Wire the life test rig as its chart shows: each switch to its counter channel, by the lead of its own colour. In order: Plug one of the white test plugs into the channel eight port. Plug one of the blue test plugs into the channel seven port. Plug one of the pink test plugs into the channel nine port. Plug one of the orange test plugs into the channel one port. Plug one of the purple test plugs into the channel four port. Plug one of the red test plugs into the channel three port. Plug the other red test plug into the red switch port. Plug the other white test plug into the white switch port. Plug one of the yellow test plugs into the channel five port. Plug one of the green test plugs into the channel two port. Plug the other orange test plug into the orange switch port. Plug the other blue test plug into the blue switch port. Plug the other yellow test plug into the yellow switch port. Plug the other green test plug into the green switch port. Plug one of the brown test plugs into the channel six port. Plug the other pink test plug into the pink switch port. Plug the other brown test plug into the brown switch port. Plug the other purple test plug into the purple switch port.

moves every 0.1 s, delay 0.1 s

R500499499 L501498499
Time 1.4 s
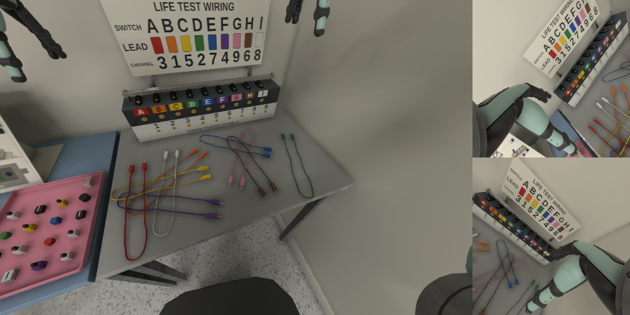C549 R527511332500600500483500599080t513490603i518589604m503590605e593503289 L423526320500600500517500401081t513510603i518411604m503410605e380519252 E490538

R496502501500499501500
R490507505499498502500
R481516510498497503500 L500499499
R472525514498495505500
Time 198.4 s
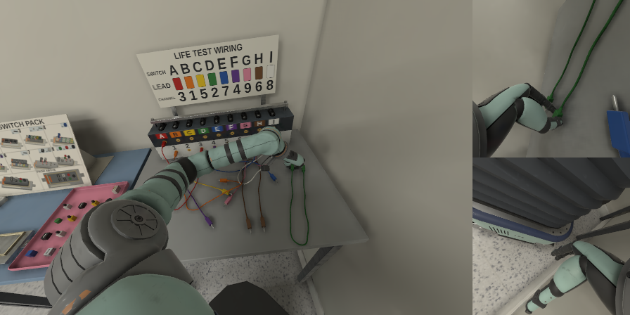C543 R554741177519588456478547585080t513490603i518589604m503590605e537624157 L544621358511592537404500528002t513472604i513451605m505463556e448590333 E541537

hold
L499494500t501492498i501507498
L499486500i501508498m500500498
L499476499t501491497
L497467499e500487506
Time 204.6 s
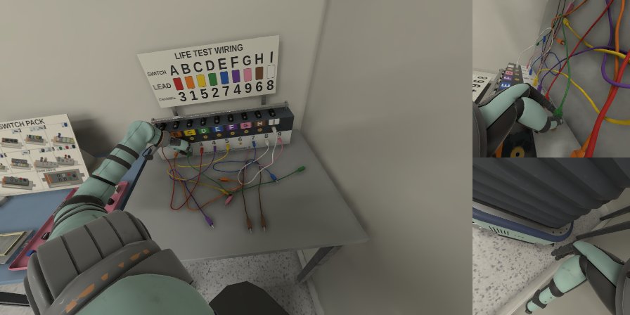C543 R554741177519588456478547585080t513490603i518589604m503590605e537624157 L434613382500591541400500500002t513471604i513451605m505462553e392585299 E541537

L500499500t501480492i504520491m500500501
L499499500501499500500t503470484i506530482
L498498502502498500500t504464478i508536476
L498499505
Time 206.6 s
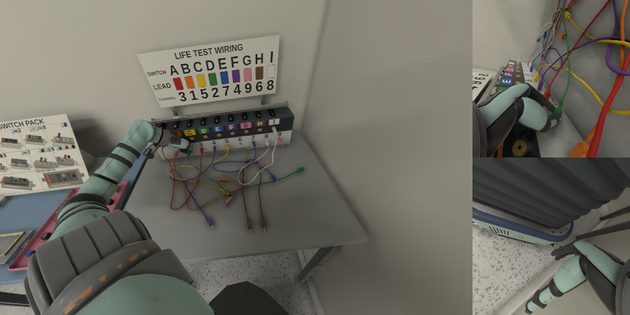C543 R554741177519588456478547585080t513490603i518589604m503590605e538624157 L434613385499591542400500498000t514468603i513451605m505462552e393585300 E541537

Lt500501500i500499500
Lt500501500i500499500
Lt500501500i500498500
Lt500501500i500498500
Lt500505500i500495500m500500501
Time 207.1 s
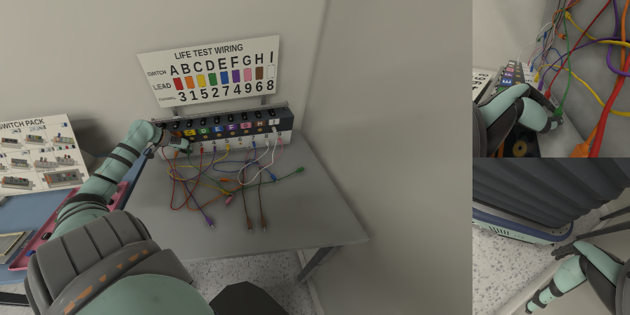C543 R554741177519588456478547585080t513490603i518589604m503590605e538624157 L434613385499591542400500498004t514471604i513448606m505462552e393585300 E541537

Lt499508500i499494500m500500502
Lm500501506
Lt499504500m500503505
L500497498m500501506
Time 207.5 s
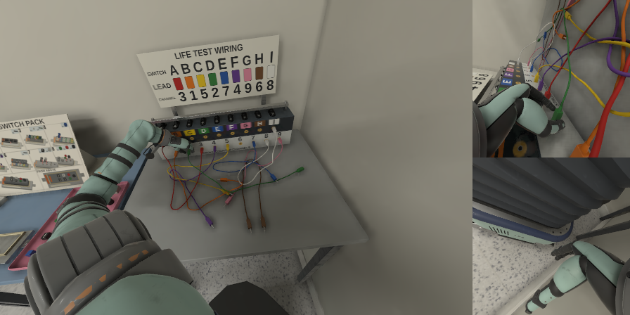C543 R554741177519588456478547585080t513490603i518589604m503590605e537624157 L434613385499591542400500498013t513478604i513442606m505463556e392585300 E541537

L501489493i500501500m500499503
L503479488500498500500m500499503e494494494
L510471484499492500500
L518467482498487500500m500500502
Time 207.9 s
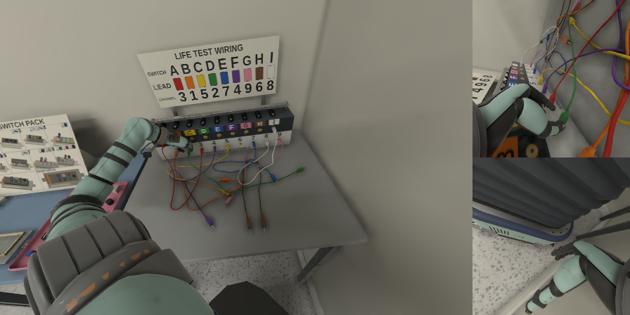C543 R554742177519588456478547585080t513490603i518589604m503590605e538624157 L435607382498591542400500495014t513479604i512442606m505463561e391584299 E541537

L522473482498484500500
L523482482498483499500
L523489483498483499500
L523494484498483499500
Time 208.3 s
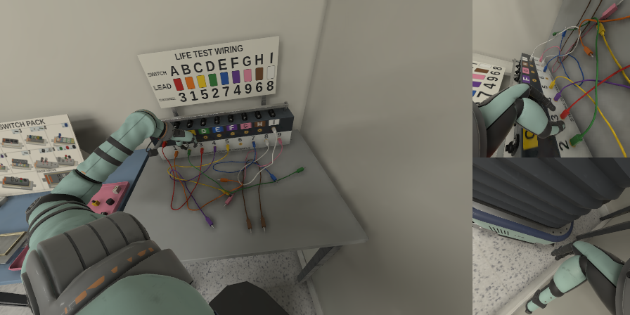C543 R554742177519588456478547585080t513490603i518589604m503590605e538624157 L444598374488592538404500471014t513479604i513443606m505463562e386576296 E541537

L523496483498484499500
L523497483498483499500
L523498483498483498500e502488510
L523498483498483498500e504489513
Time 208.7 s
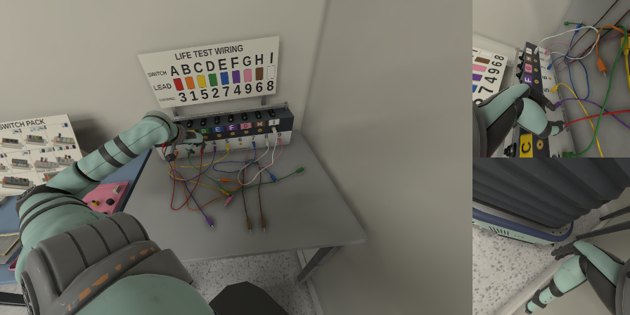C543 R554742177519588456478547585080t513490603i518589604m503590605e538624157 L454597367480593531415499447014t513479604i513443606m505463562e386570298 E541537

L523498483498483498500
L523498483499483498500
L522500483499483498500
L523502484498483498500
